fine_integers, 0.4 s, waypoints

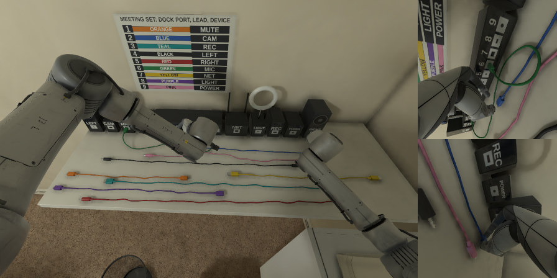R 641 -478 16, 8 -64 -77, 99 13 0, 3, tips 16 38 134, 17 64 136, 7 49 67, -11 46 60. L 675 126 44, 3 64 -77, -100 4 0, 10, tips 16 -32 134, 17 -70 135, 7 -47 80, -11 -43 71. Base. Head 0 47. Camera 136 -2 632, 68 0 -73, 0 -100 0
64100,-47837,1639,16876,19174,-6134,271,1640,3769,13446,1676,6440,13583,725,4879,6733,-1104,4640,5970,67509,12646,4440,-17782,18506,6439,1011,1551,-3195,13396,1658,-6970,13532,689,-4682,7994,-1082,-4340,7098,0,0,0,-10,8189

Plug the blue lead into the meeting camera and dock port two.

64024,-47822,1685,16875,19174,-6135,0,1745,5279,13014,1890,4881,13051,719,4825,6763,-1102,4626,6001,67524,12630,1305,-17399,18686,6312,1036,1563,-3145,13391,1632,-6978,13516,677,-4706,7927,-1059,-4355,7081,16,0,1,-22,8187
